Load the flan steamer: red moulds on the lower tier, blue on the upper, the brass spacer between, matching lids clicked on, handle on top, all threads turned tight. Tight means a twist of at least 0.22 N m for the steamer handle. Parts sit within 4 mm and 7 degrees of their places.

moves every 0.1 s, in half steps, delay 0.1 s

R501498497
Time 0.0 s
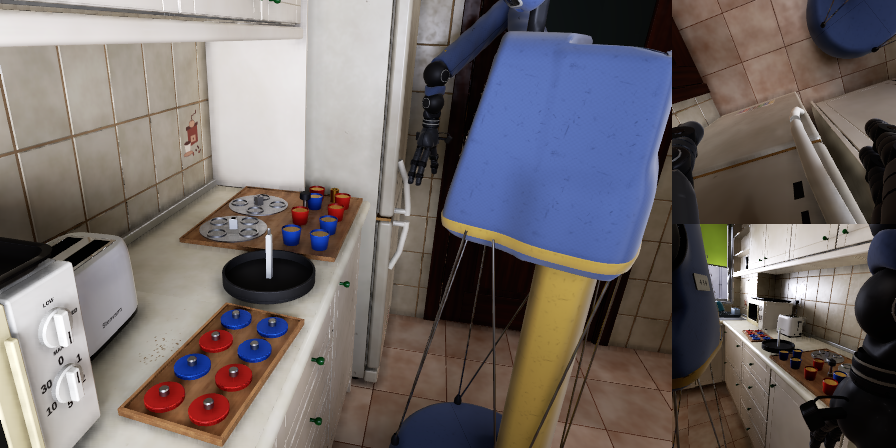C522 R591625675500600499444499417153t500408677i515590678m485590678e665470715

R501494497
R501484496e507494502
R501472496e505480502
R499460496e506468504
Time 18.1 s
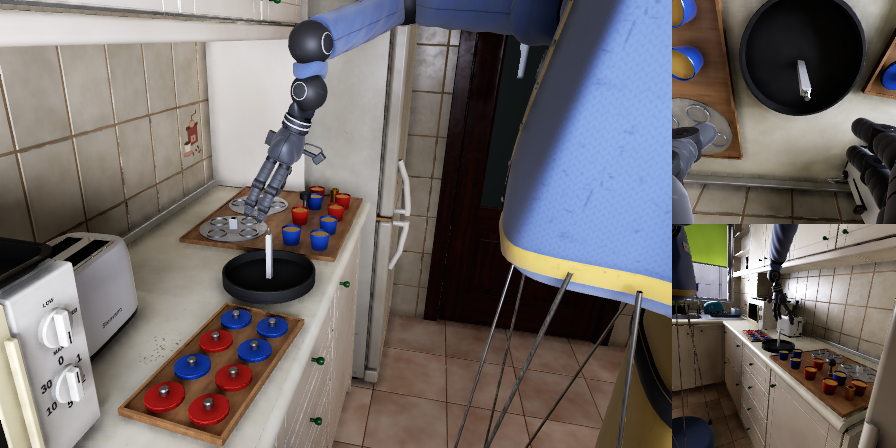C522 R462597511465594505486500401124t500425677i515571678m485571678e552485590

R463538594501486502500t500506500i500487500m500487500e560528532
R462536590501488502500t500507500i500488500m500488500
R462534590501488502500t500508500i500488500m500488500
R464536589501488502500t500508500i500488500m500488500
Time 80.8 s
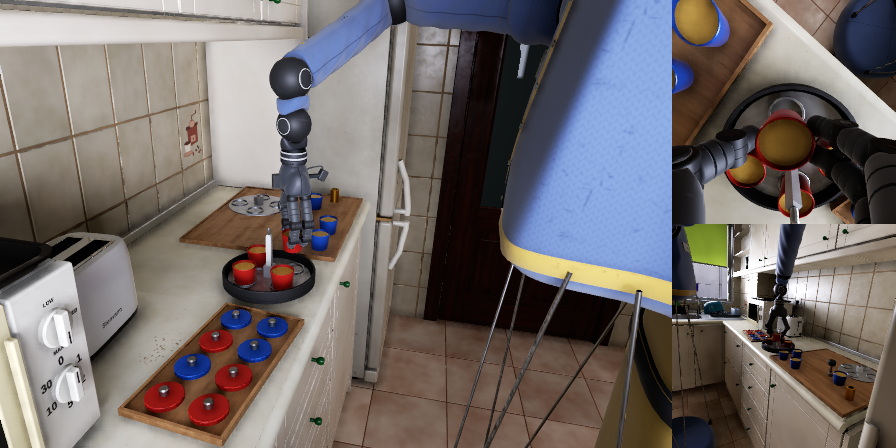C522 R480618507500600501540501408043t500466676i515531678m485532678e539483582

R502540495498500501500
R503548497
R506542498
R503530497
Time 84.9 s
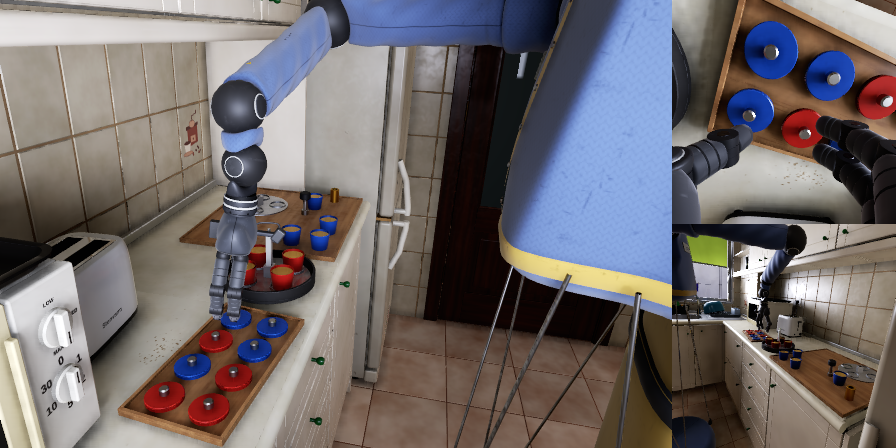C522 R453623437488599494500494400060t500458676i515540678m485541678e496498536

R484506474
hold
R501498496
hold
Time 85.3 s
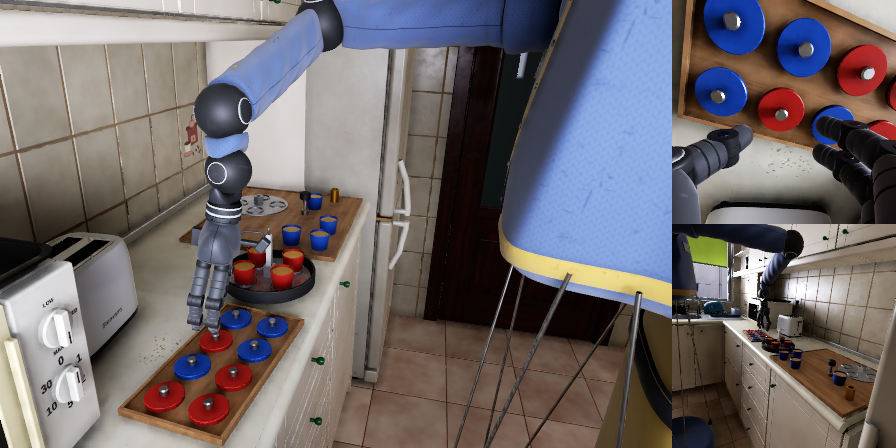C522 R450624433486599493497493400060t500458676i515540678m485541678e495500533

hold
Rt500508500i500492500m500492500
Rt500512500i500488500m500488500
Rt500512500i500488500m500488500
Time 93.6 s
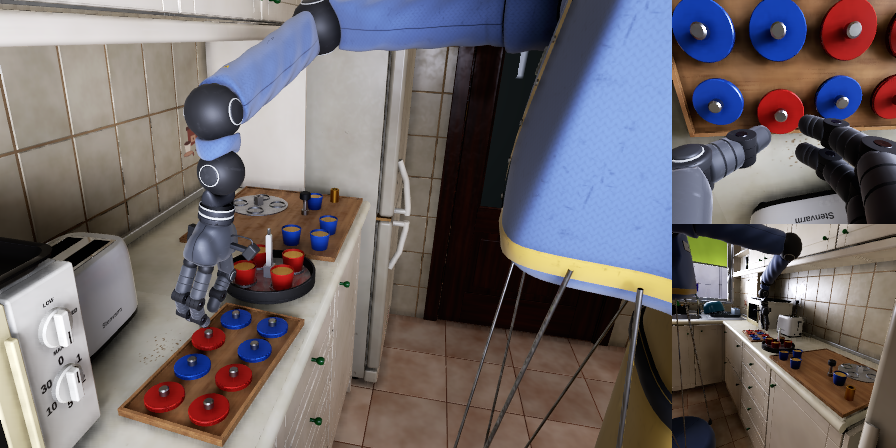C522 R446623433485599499464493407025t500476677i515523678m485523678e493501530

hold
R499510498498500501500
R500524500
R501538502
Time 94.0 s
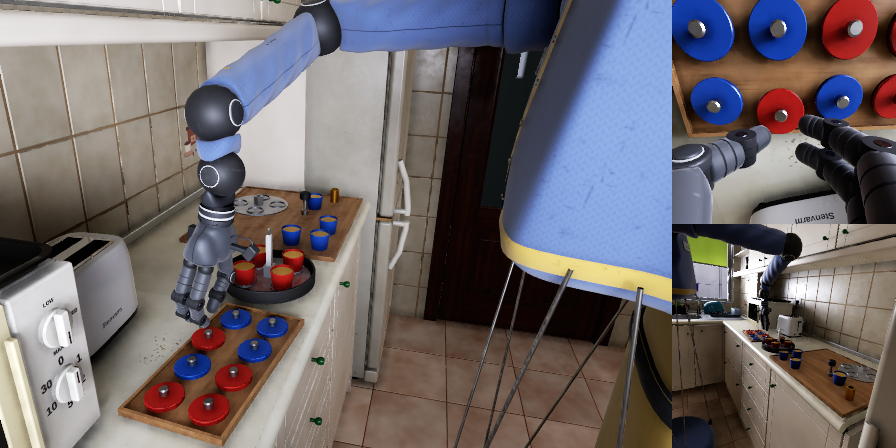C522 R446627434484599498464492407025t500476677i515523678m485523678e493503530

R501540502
R500534500
R501522497
R503510497
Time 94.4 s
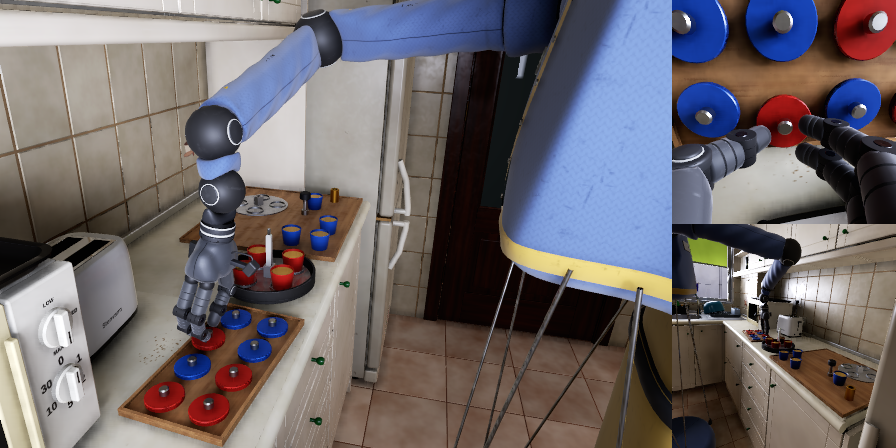C522 R446633434485599498464492407025t500476677i515523678m485523678e494508530

R501502497
hold
R501502497500502500500
hold
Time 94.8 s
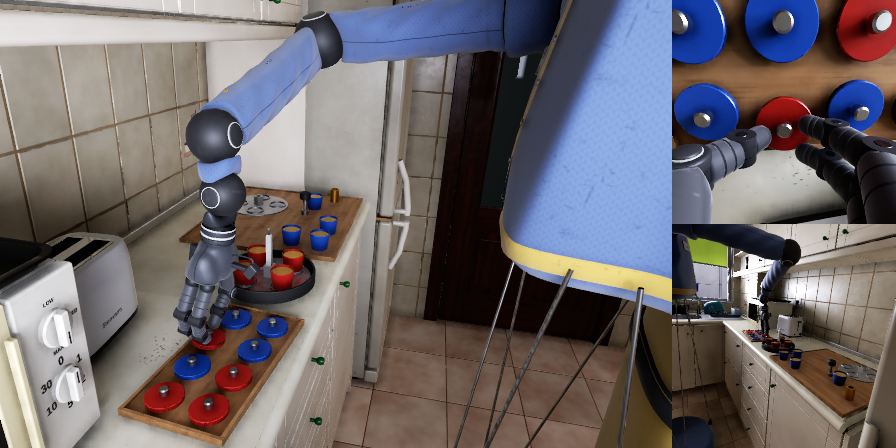C522 R446633434485599498463492407025t500476676i515523678m485523678e494509530

Ri500499500
Rt500503500i500496500m500496500
Rt500504500m500495500
Ri500496500
Rt500504500i500495500m500495500
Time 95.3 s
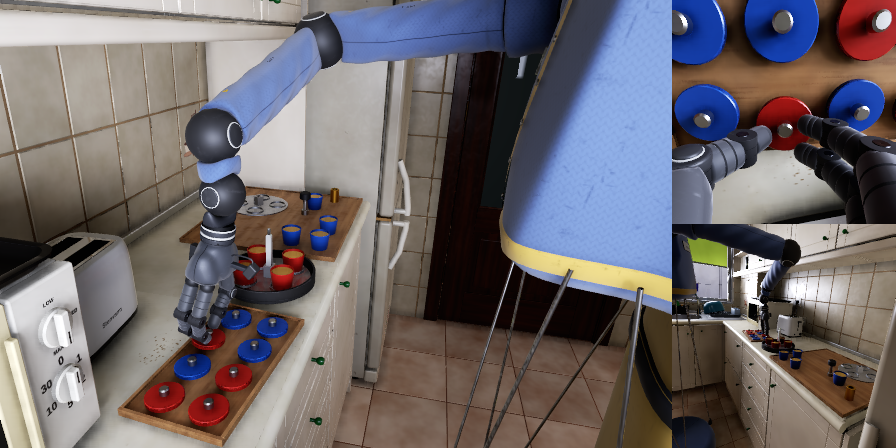C522 R446633434485599498463493407020t500477677i515521678m485519678e494509530

Rt500505500m500495500
Ri500495500m500495500
Rt500505500i500495500m500496500
Rt500505500i500495500
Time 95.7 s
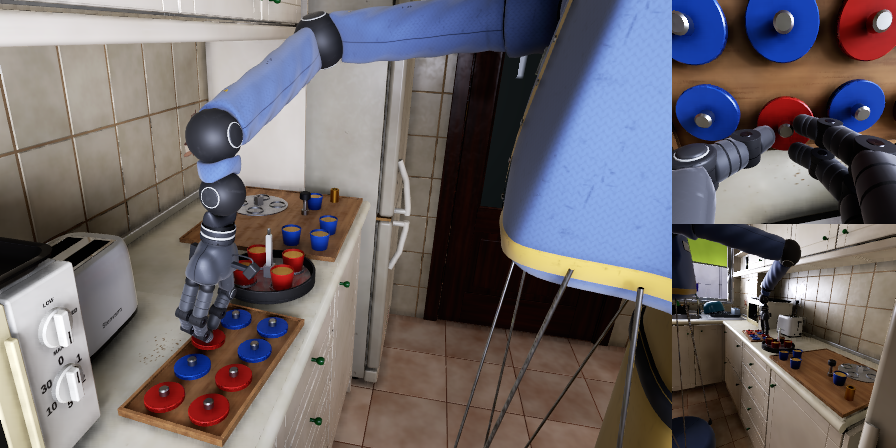C522 R446633434485599498463493407011t500481677i515516678m485514678e494509529

Rt500505500i500501500
Rt500504498i500497498m500497498
Rt500508496i500493497m500493497
Rt500511495i500488496m500491496
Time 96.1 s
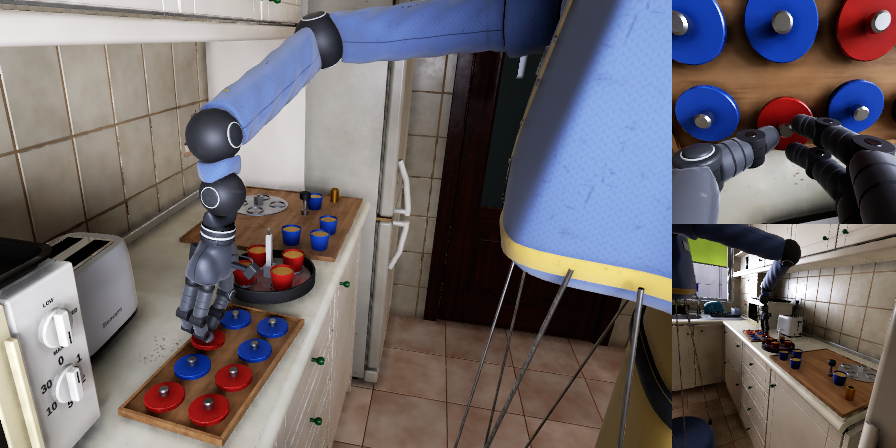C522 R446633434485599498463493407006t500485676i515516678m485510677e494509530

Rt500510496
Ri500488496m500495498
Ri500487496
hold
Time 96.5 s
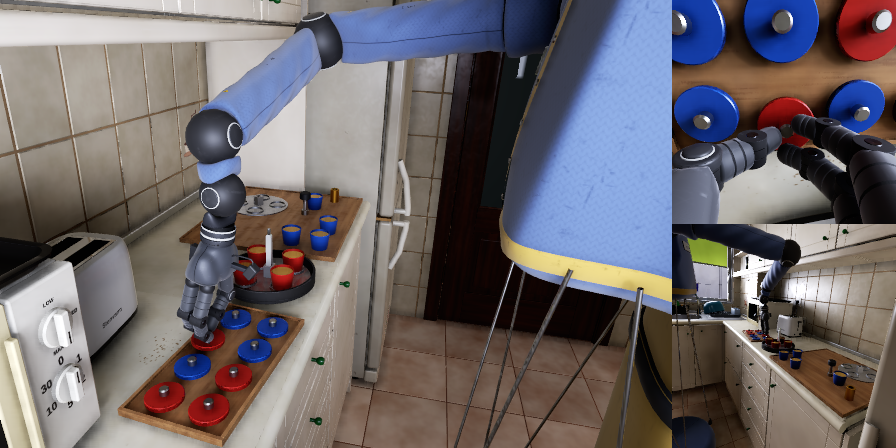C522 R446633434485599498463492407000t500486675i515516678m485503674e494509530

Rm500499500
R501496497
R501484497
R501470502t500508497i500489496m500501501e500476506
R502454518500496500500t500503499i500492497m500504502
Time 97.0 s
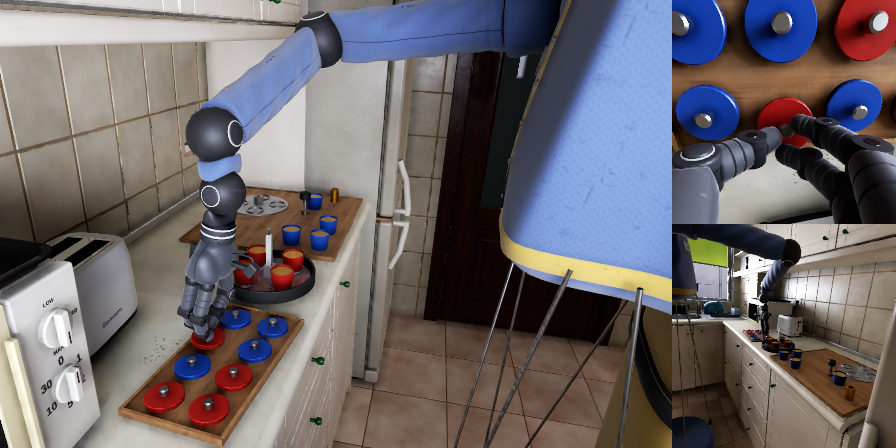C522 R446630435484599498463492407001t500486675i515516678m485503674e494507530

R506446540500492500500t500502499i500493497
R509452562499482498500
R511464574501472496500t500503499m500502501
R512474587500466494500t500505499e547470574
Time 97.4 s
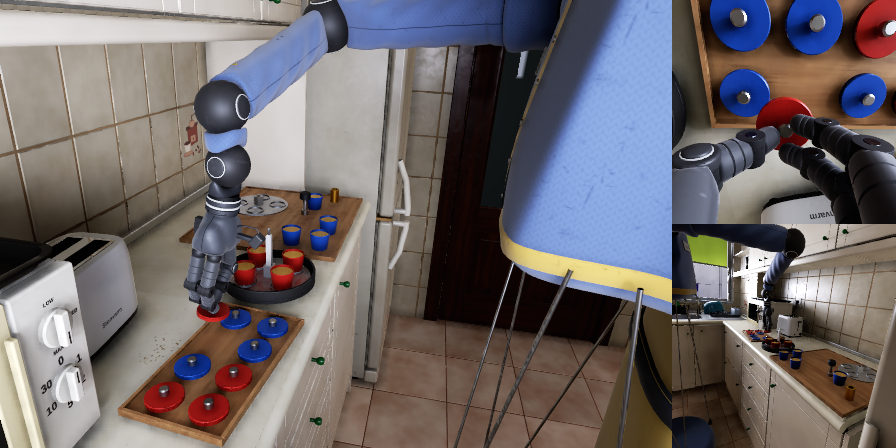C522 R448621448486599496478493403004t500484676i515515678m485506676e500499542

R512478595500466494500t500506498i500492498m500499500e552468575
R514480601500466494500t500508497i500491497m500498499e556468576
R514480599502466493500t500509496i500490496m500497498e551470567
R514480593502470495500t500510496i500489495m500497498e550474559
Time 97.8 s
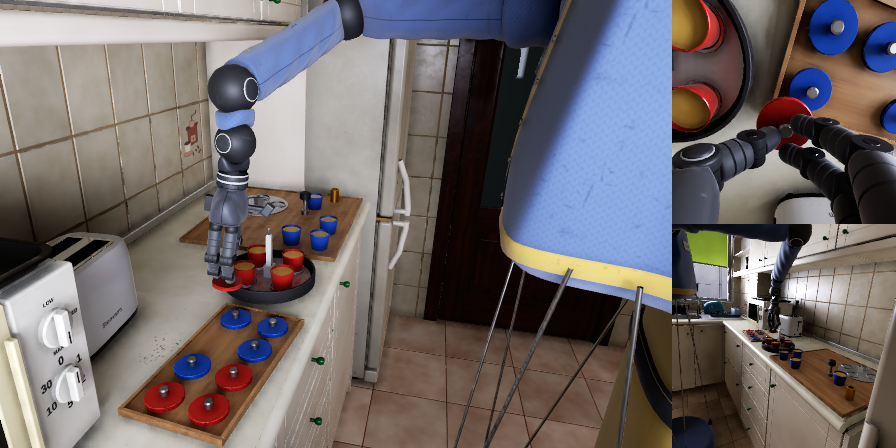C522 R450617470492599493502493400002t500486676i515515678m485504675e511492557

R512480581501474496500t500510496i500487495m500496499e544474548
R510486558501480496500
R504490537501486497500t500510496
R503498516i500486495
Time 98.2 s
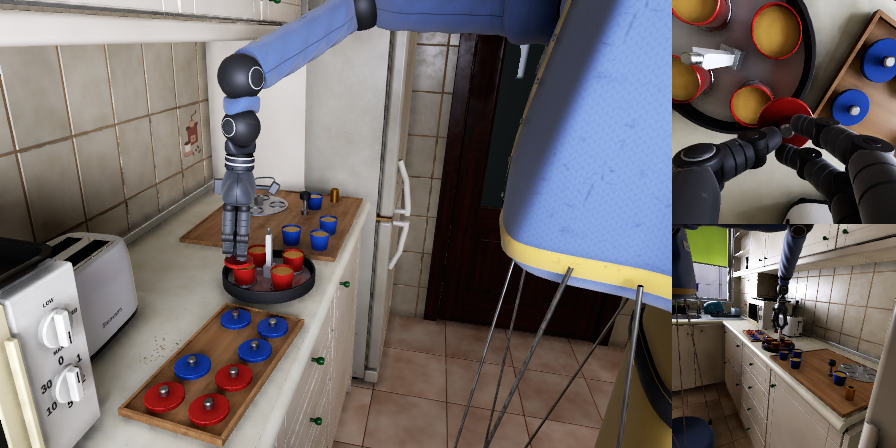C522 R452615481495600492515493401000t500486676i515515678m485502674e518487565

Rt500506498i500489496m500502501
Rt500502499i500492497m500505502
hold
R502496499502500499500t500502499
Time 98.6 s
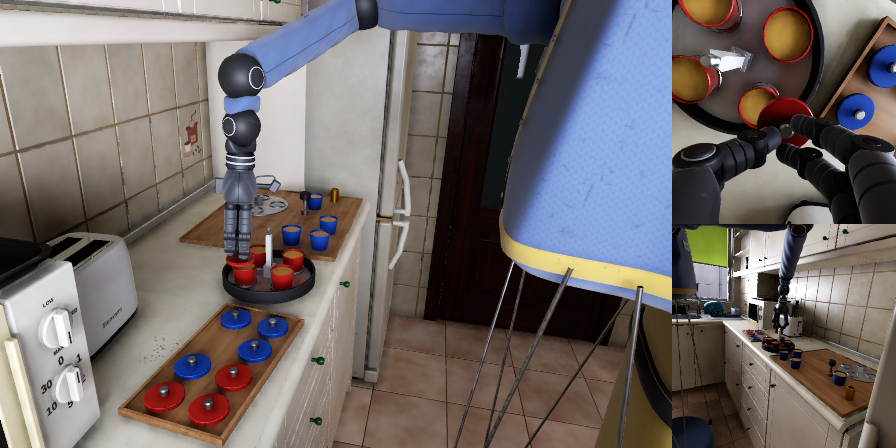C522 R452615482495600492515493401003t500485676i515515678m485505676e519487565

R501498510t500504499
R504502522504500499500
R505512532504500499500
R503522533504500499500
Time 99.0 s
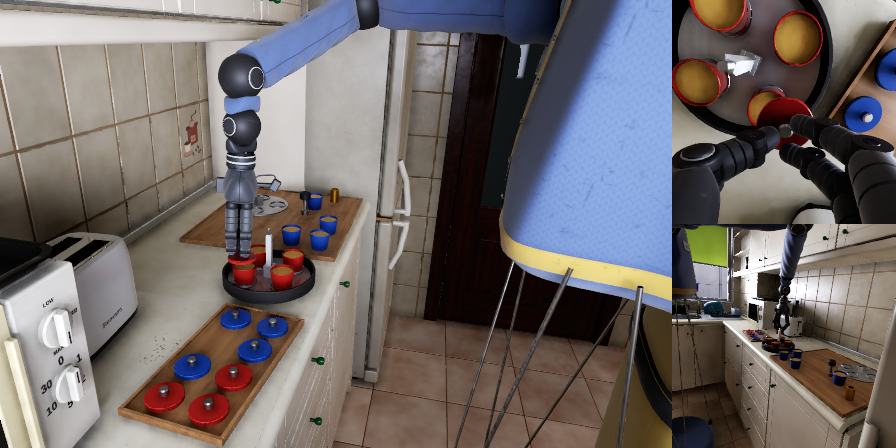C522 R452617487496600494515495401004t500485676i515515678m485506676e520487567

R504528522
R503526508503500501500
R501522497
R502516495
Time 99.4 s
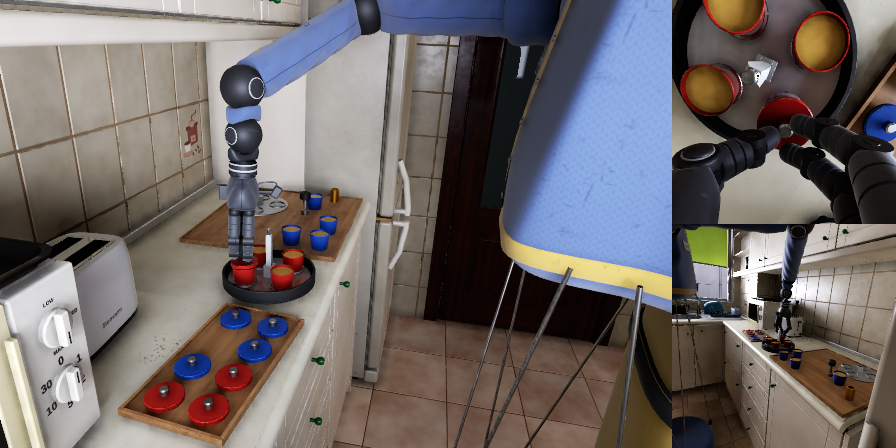C522 R452623489496600496515496401003t500485676i515515678m485506676e520490567

R501508497
R501504497t500505498m500499500
Rt500506498i500491497m500498499
Rt500507497i500490496m500497499
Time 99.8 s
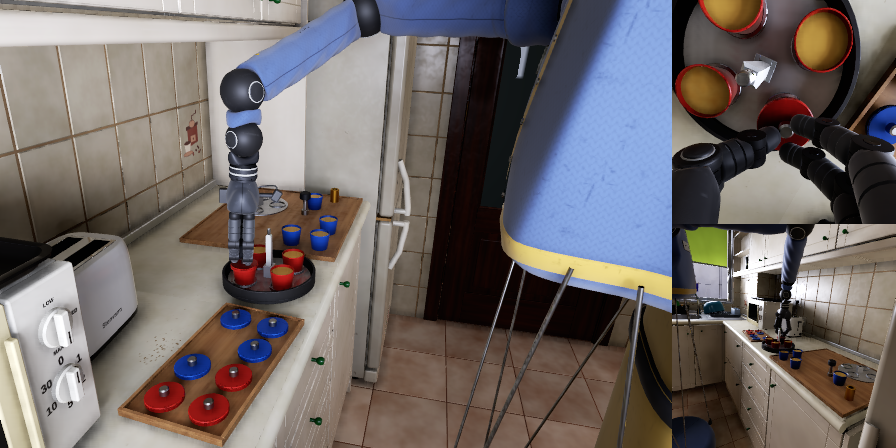C522 R452623489496600496515497401003t500485676i515515678m485505676e520491567

Rt500509496i500488495m500496498
R501508497t500511496i500487495m500496498
R503514497i500486495
R503518497i500487496
R503524497t500511495i500488496e497512497
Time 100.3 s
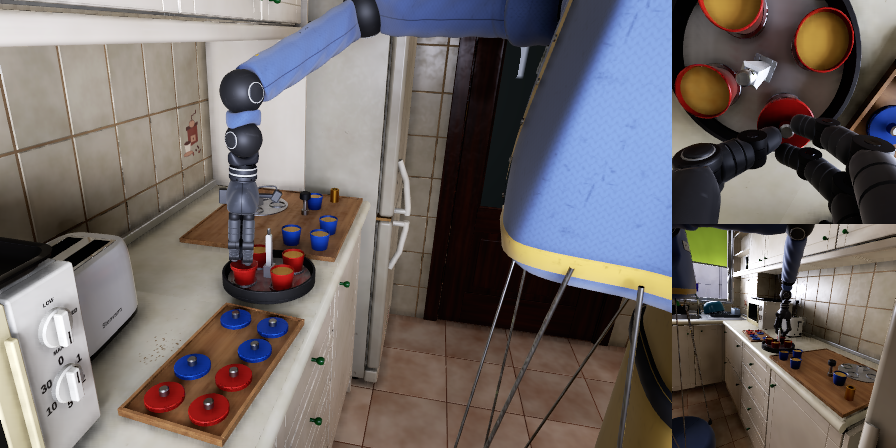C522 R452623489496600496515496401000t500486675i515515678m485502674e520491567

R503528497e497516497
R503532497
hold
R503532497
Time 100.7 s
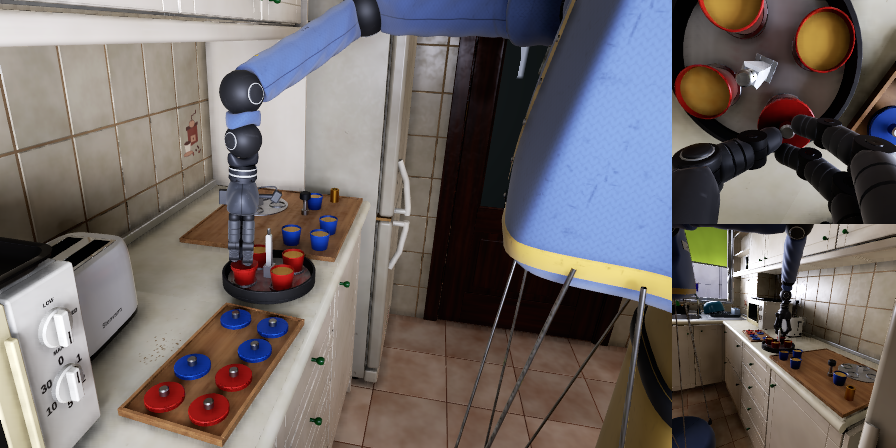C522 R452623489496600496515497401000t500487674i515516677m485502674e519491566

hold
R502530495
R502522495
R504514494
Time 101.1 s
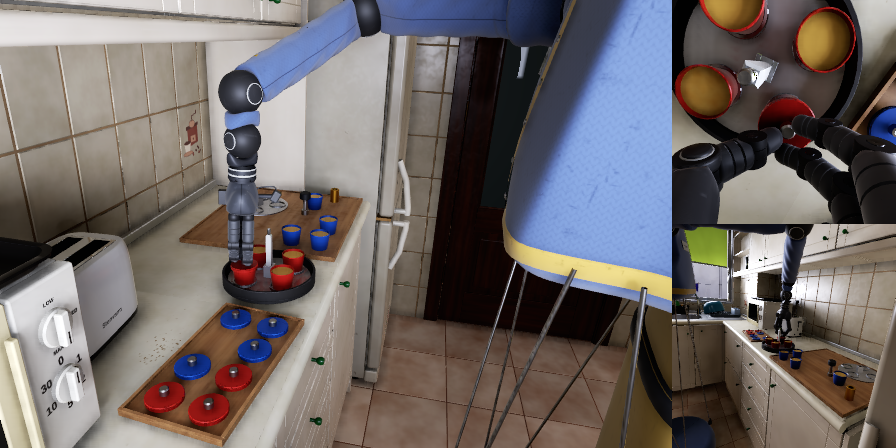C522 R452623489497600496515496401000t500487674i515517677m485502674e519491566

R504506494
R502500495
R502500495
R502500495
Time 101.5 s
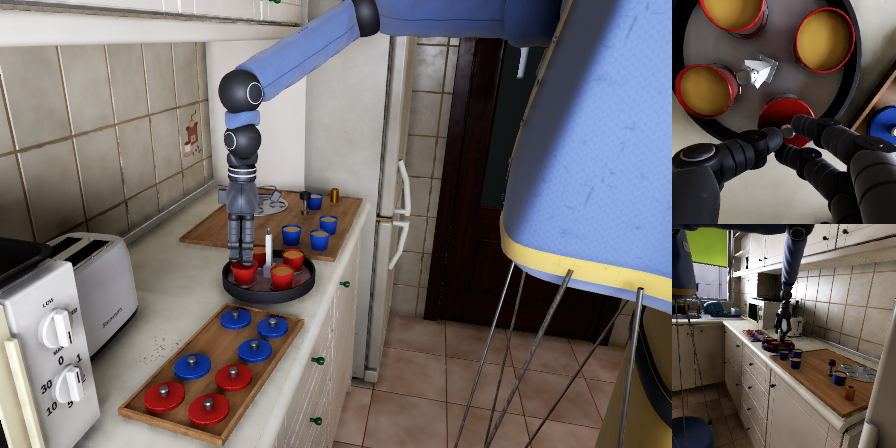C522 R452623489496600496515496401000t500487675i515516677m485502674e519491566

hold
hold
R503496497
R503492497
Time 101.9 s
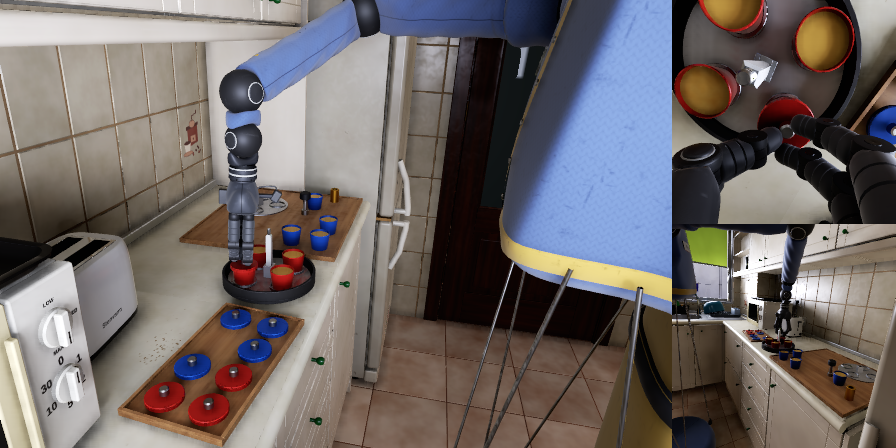C522 R452623489496600496515496401000t500487675i515516678m485502674e520491567

R501492496t500509497i500488497m500500501
R501492496t500504499i500491498m500503502
Rt500503500i500492498m500504502
Rt500503499m500504501
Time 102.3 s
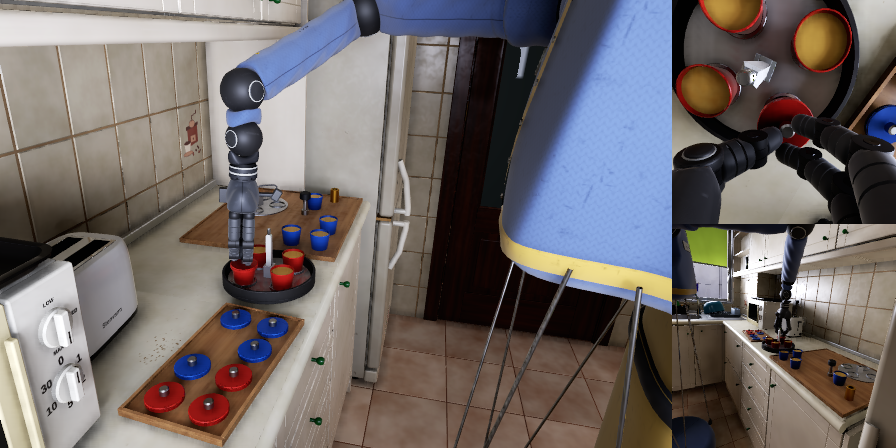C522 R452622489496600496515496401002t500486676i515516679m485504676e520490567

R501496497t500503499i500493498
Rt500502499i500495498m500503501
Rt500501499
Rm500502501
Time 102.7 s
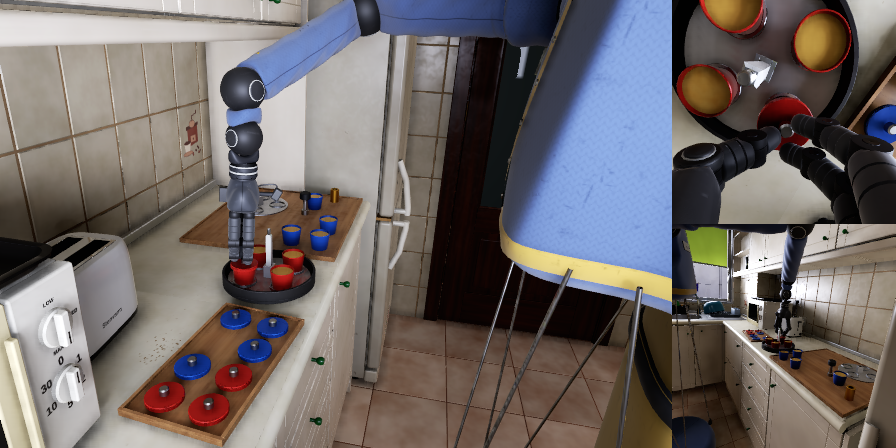C522 R452622489496600496515496401005t500485676i515516679m485507677e520490567

hold
Rt500505498
R501498497t500506498i500494498m500499500
R501500497t500507498m500498499
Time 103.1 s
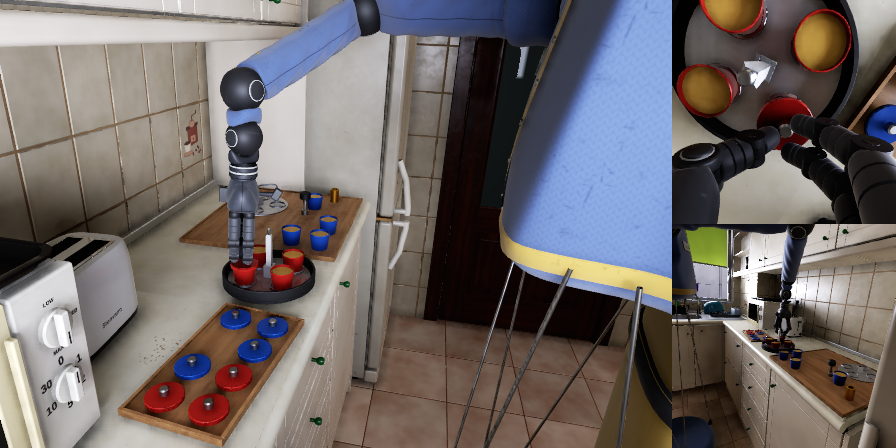C522 R452622489496600496515496401004t500485676i515515679m485508677e520490567

R501502497
R501502497t500505498
Rt500504498
Rt500503499m500501501
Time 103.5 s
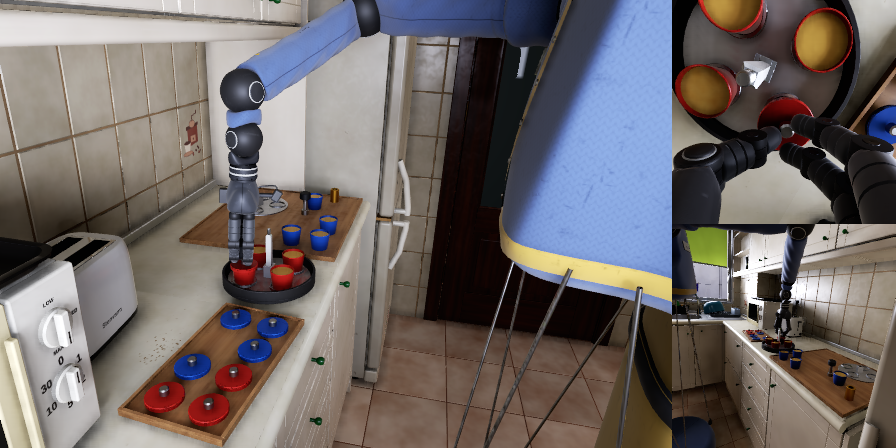C522 R452623489496600496515496401003t500486676i515516679m485507677e520491567

Ri500494498
Rt500503499
Rt500503499i500495498
Rt500501499i500498499
Rt500499500i500501500
Rt500498500i500502500m500501500
Rt500497500i500503500m500503500
Rt500496500i500504500m500505500
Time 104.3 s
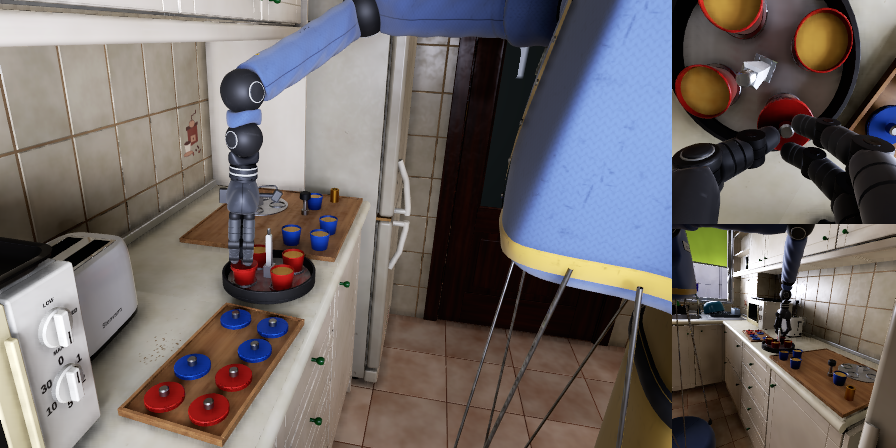C522 R452623489496600496515496401006t500484676i515517679m485508677e520491567

Rt500492500i500509500m500513500
Ri500507499m500512500
Ri500504499
Rt500497501i500500499m500505501
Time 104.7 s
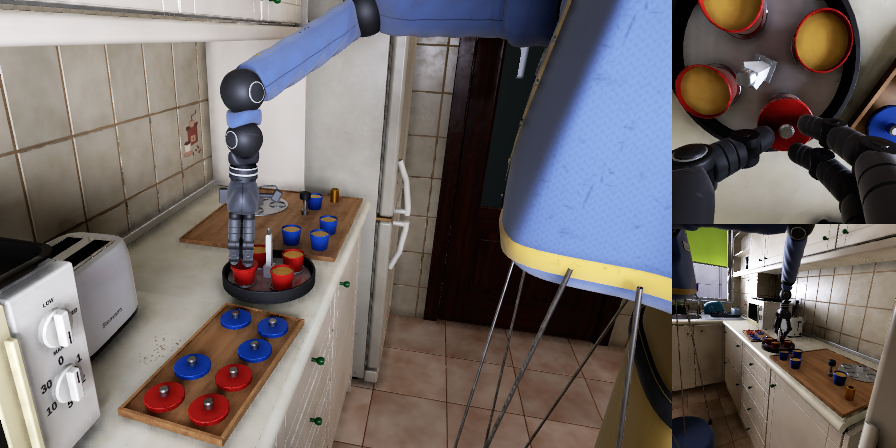C522 R452623489496600496515496401024t500476676i515525678m485520677e520491567

Rt500498500
Ri500499500
Rt500498500m500501500
R501488497t500499500
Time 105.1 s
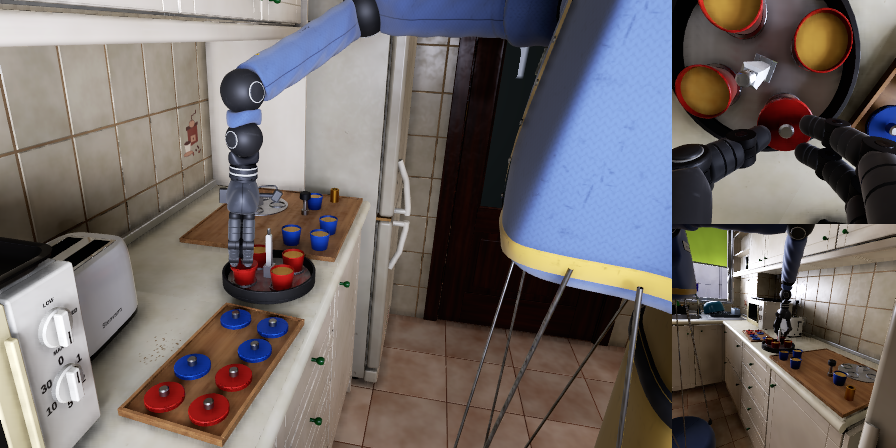C522 R452623489496600496515496401026t500475676i515524678m485522678e520491567

R501472496t500500501
R504460475500504500500t500501500
R509456446500508500500e480478479
R511468416500516500500
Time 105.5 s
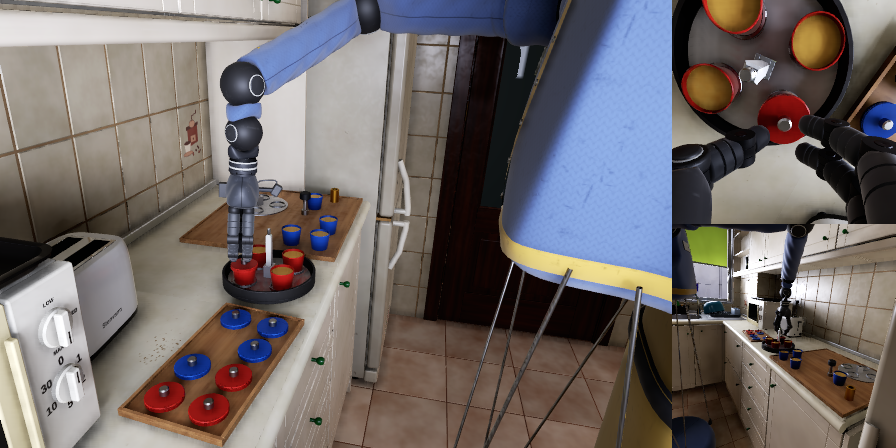C522 R453617486495600495513496401026t500475677i515524678m485523678e519487566

R511488394501524502500
R514510385501526502500
R514514385499526503500e446528436
R515514387498524501500
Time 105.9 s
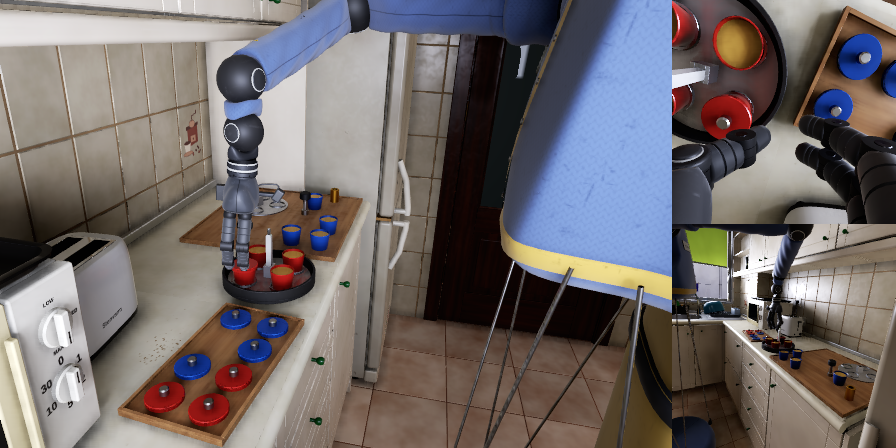C522 R456616462493600497494496400026t500475676i515524678m485523678e508491553

R517512386499524503500
R515512387501524502500
R516516384501524502500e447530415
R514516385501524502500e450528412
